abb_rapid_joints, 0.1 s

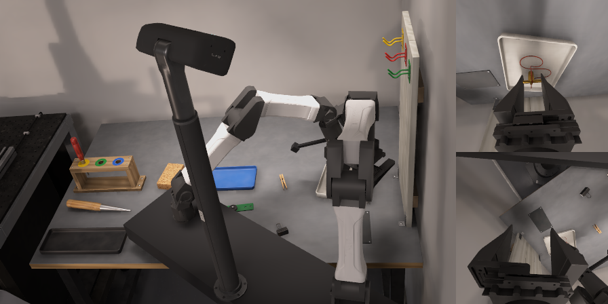R joints 28 13 83 85 89 30, 302 -144 245, -3 0 -100, 3 100 0, 75. L joints 28 51 64 50 84 -25, 497 63 69, 18 -22 -96, 81 59 1, 34. Camera -567 -780 1263, 49 62 -61, 69 -71 -17
T_ROB_R: MoveAbsJ [28.0,13.3,83.2,84.9,89.4,30.0], vmax, fine, tool0;
T_ROB_R: g_MoveTo 75.0;
T_ROB_L: MoveAbsJ [28.4,50.9,64.5,49.6,83.8,-24.6], vmax, fine, tool0;
T_ROB_L: g_MoveTo 33.9;

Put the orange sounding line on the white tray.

T_ROB_L: MoveAbsJ [28.6,52.1,63.1,50.6,84.2,-24.6], vmax, fine, tool0;
T_ROB_L: g_MoveTo 29.1;
